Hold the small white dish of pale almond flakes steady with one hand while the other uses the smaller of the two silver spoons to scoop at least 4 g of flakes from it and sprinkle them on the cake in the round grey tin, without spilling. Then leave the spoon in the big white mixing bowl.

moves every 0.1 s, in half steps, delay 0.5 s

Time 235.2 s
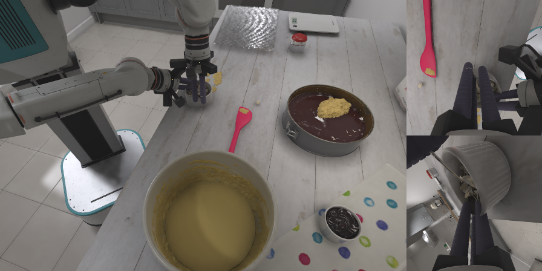C552 R489630409561557555495572431012e373573316 L496623380502597477400501494015e441478386

L499502490530500501500e471538454
L499502494534500502500e477542455
L498504496536500502500e484544460
L496504498530500501500e492538467
L498502500522500501500
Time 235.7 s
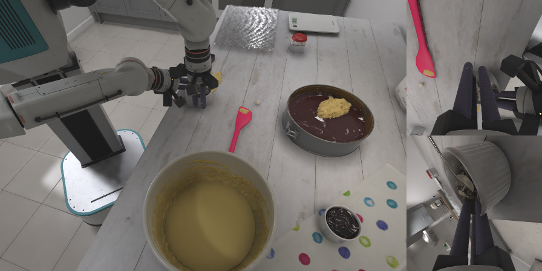C552 R489630409561557555495572431012e373574316 L496625377501600499400501495015e430487369

L498500502512500499500e498522484
L498500502
L498498500500500500500
hold
hold
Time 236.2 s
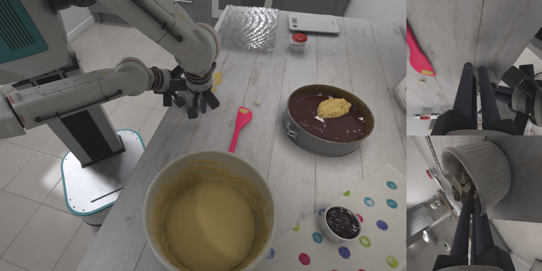C552 R489630409561557555495572431012e373574316 L496626375499596528400500496015e424497359

hold
hold
hold
hold
hold
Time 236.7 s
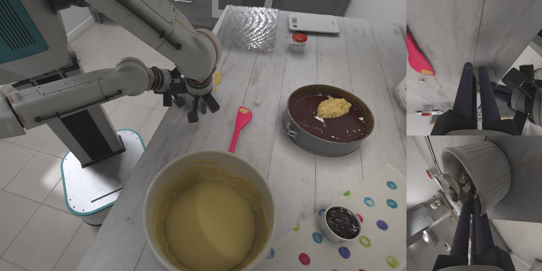C552 R489630409561557555495572431012e373574316 L496626375499595532400500496015e423499357

hold
hold
hold
hold
hold
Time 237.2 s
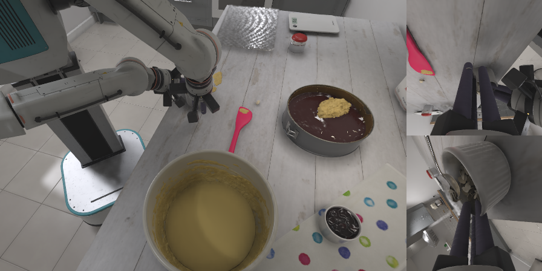C552 R489630409561557555495572431012e373574316 L496626375499595531400500496015e423499357

hold
hold
hold
hold
hold
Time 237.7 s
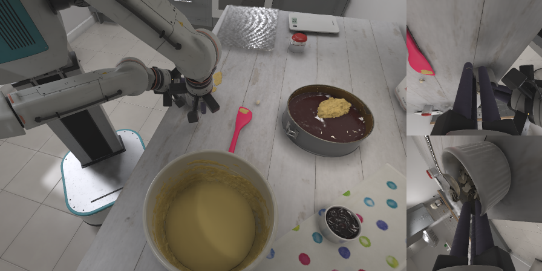C552 R489630409561557555495572431012e373574316 L496626375499595531400500496015e423499357

hold
hold
hold
hold
hold
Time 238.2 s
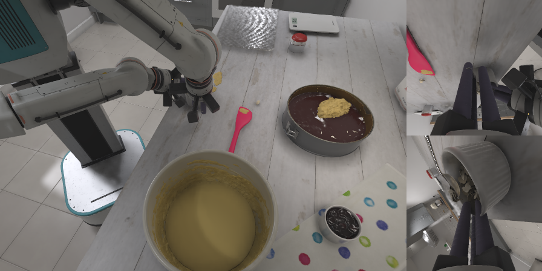C552 R489630409561557555495572431012e373574316 L496626375499595531400500496015e423499357

hold
hold
hold
hold
hold
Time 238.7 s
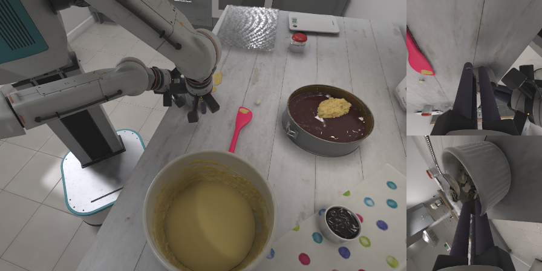C552 R489630409561557555495572431012e373574316 L496626375499595531400500496015e423499357

hold
hold
hold
hold
hold
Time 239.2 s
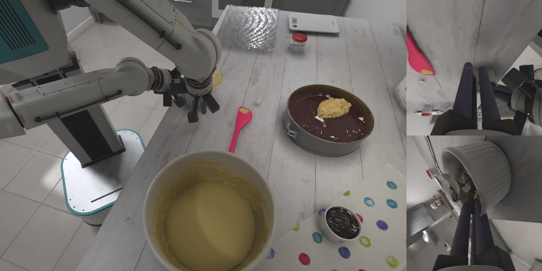C552 R489630409561557555495572431012e373574316 L496626375499595531400500496015e423499357

hold
hold
hold
hold
hold
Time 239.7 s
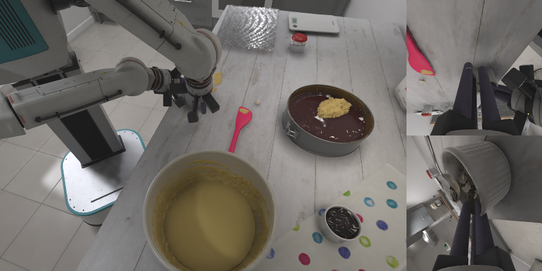C552 R489630409561557555495572431012e373574316 L496626375499595531400500496015e423499357

hold
hold
hold
hold
hold
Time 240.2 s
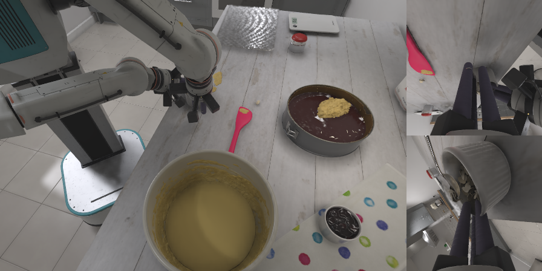C552 R489630409561557555495572431012e373574316 L496626375499595531400500496015e423499357

hold
hold
hold
hold
hold
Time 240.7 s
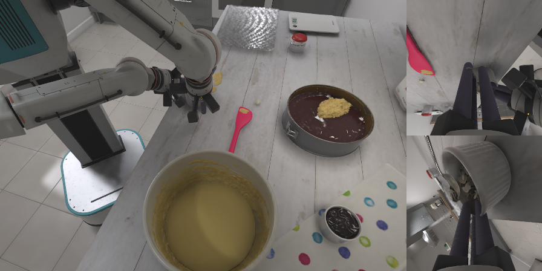C552 R489630409561557555495572431012e373574316 L496626375499595531400500496015e423499357

hold
hold
hold
hold
hold
